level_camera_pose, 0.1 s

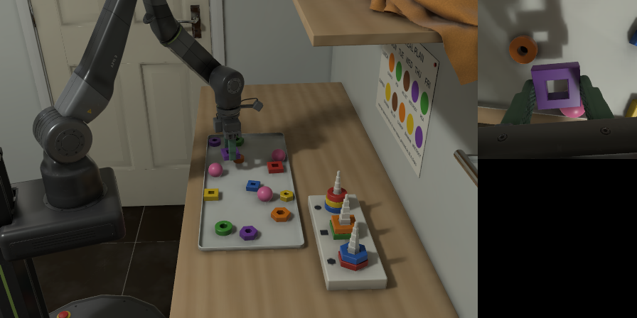R -47 753 1355, 0 100 0, 24 0 -97, 49. Base. Camera 1619, -1 50 87, 100 3 0
R488688589500600500524500403049 B500500500

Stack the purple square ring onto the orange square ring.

R497684579500600500521500402036
